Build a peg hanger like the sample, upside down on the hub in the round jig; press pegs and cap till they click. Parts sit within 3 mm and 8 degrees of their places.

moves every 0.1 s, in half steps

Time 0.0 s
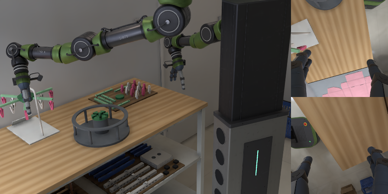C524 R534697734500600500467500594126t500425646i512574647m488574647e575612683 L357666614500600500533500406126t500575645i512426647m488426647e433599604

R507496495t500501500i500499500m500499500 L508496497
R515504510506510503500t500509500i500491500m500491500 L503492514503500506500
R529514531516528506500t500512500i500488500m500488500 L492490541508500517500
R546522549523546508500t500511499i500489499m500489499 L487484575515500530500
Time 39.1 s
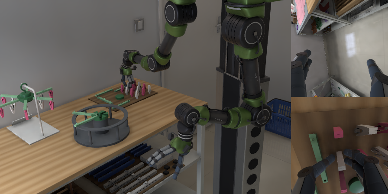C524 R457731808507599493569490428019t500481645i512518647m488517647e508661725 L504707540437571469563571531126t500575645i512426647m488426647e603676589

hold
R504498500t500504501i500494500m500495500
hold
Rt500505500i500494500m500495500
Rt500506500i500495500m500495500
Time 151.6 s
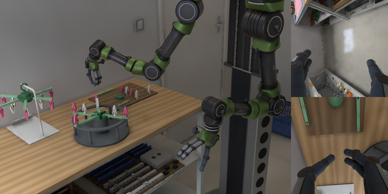C524 R411696747500600499570499429021t500480645i512519647m488518647e502665708 L534707551441571461559571538126t500575645i512426647m488426647e627676611

R493498505500506500500 B483494512
R493498505500506500500 B483495512
R493498505500506500500 B483495512
R494496503502506500500 B483494512
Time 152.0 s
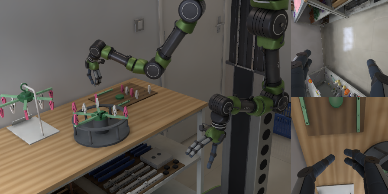C524 R412696748501600499571499429021t500480645i512519647m488518647e503664711 L542707555442571459558571540126t500575645i512426647m488426647e633676618

R493496505502508500500 B483494513
R493498505500508500500 B483495513
R493498505500508500500 B483495512
R495496506500506502500 B484494511
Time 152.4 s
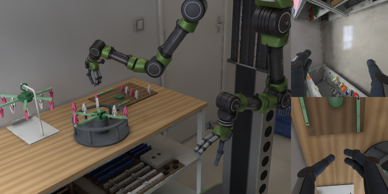C524 R412696748501600500570499429021t500480645i512519647m488518647e504663713 L551707559444571457556571543126t500575645i512426647m488426647e639676625

R495496506500506502500 B484494512
R493498505500506500500 B484495512
R493498505500506500500 B484495511
R495496506500506500500 B485495510
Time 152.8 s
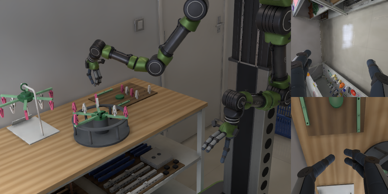C524 R412696748500600500570499429021t500480645i512519647m488518647e505662716 L558707563445571455555571544126t500575645i512426647m488426647e645676633

R495498506500506500500 B485495511
R495498506500506500500 B486496511
R496498504500506500500 B486496510
R496496504 B487496509
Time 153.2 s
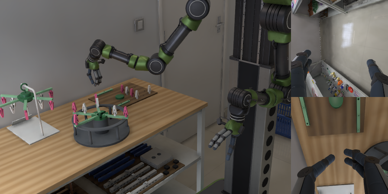C524 R412696748501600500570499429021t500480645i512519647m488518647e506661719 L565707567447571453553571546126t500575645i512426647m488426647e649676639

R496498504500504500500 B487496509
R496498504500504500500 B488496509
R496498504500504500500 B489496508
R498496504500504502500 B490497507
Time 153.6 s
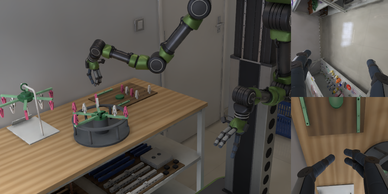C524 R412696748501600499570499429021t500480645i512519647m488518647e506660721 L571707570448571452552571547126t500575645i512426647m488426647e653676645

R498498504500504502500 B491497507
R498498502 B491497506
R498498502500504500500 B492497506
R498498504 B493498505
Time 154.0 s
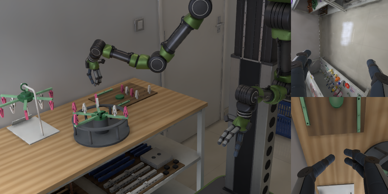C524 R412696748500600499570500429021t500480645i512519647m488518647e507659723 L574708572449571451551571548126t500575645i512426647m488426647e656676649

R500496504500504500500 B494498505
R500496502 B494498504
B495499503
B497499502
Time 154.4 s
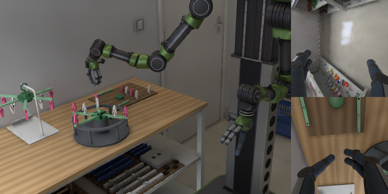C524 R412696749500600499570499429021t500480645i512519647m488518647e507659724 L577708575449571450551571549126t500575645i512426647m488426647e658676652

R502498500 B498499502
hold
hold
hold
